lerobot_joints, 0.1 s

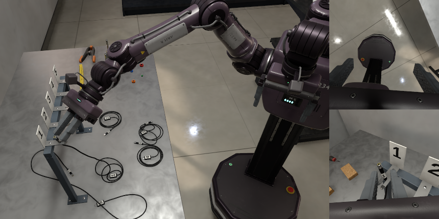R joints 148 21 145 76 25 7 172, 678 -583 336, 84 -19 -50, -23 -97 0, 22. L joints 170 -6 -124 84 -48 83 -171, 369 -73 411, 0 0 -100, 0 -100 0, 110. Torso joints 662. Camera 940 -99 909, -61 -35 -72, -49 87 -1
{"right_j1.pos": 148.3, "right_j2.pos": 21.2, "right_j3.pos": 144.8, "right_j4.pos": 76.2, "right_j5.pos": 25.2, "right_j6.pos": 7.3, "right_j7.pos": 171.7, "right_grip.pos": 20, "left_j1.pos": 170.1, "left_j2.pos": -5.7, "left_j3.pos": -123.9, "left_j4.pos": 84.4, "left_j5.pos": -47.8, "left_j6.pos": 83.1, "left_j7.pos": -171.4, "left_grip.pos": 100, "t1.pos": 662.1}

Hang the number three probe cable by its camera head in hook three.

{"right_j1.pos": 152.8, "right_j2.pos": 19.6, "right_j3.pos": 142.4, "right_j4.pos": 81.2, "right_j5.pos": 26.3, "right_j6.pos": 7.1, "right_j7.pos": 170.4, "right_grip.pos": 20, "left_j1.pos": 170.3, "left_j2.pos": -5.5, "left_j3.pos": -123.8, "left_j4.pos": 84.6, "left_j5.pos": -47.8, "left_j6.pos": 83.1, "left_j7.pos": -171.4, "left_grip.pos": 100, "t1.pos": 662.1}
